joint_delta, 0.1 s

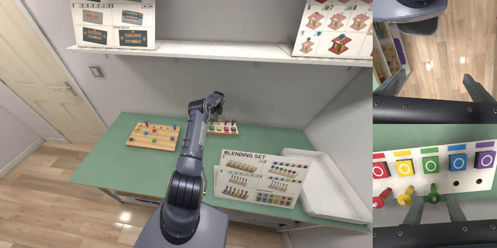R joints 77 55 -33 38 33 64 -26, 95 -846 912, 5 -13 -99, 95 30 0, 42. L joints -7 -8 7 127 -20 67 23, 278 208 1109, 0 0 -100, 0 100 0, 110. Torso joints 590. Base. Head -67 46. Camera 2 -77 1606, 27 -64 -72, -92 -39 0

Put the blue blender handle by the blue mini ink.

R468449490536482518513500 E500500
